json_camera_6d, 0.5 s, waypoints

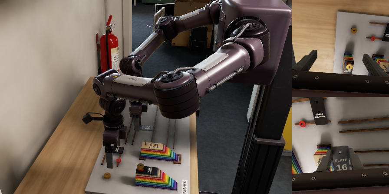R -35 128 1315, 4 90 43, 12 -43 89, 39. L -112 198 1042, -3 86 50, 12 -50 86, 110. Base. Camera 1632, 3 -86 -50
{"right": {"position": [-0.035, 0.128, 1.315], "rotation": [-0.992, -0.020, 0.127, 0.123, -0.433, 0.893], "gripper": 0.039}, "left": {"position": [-0.112, 0.198, 1.042], "rotation": [-0.993, -0.086, 0.087, 0.118, -0.498, 0.859], "gripper": 0.110}, "base": [0.000, 0.000, 0.000]}

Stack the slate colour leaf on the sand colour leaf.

{"right": {"position": [-0.003, 0.169, 1.253], "rotation": [-0.990, 0.006, 0.139, 0.124, -0.410, 0.904], "gripper": 0.034}, "left": {"position": [-0.112, 0.198, 1.042], "rotation": [-0.991, -0.086, 0.100, 0.129, -0.499, 0.857], "gripper": 0.110}, "base": [0.000, -0.001, 0.000]}
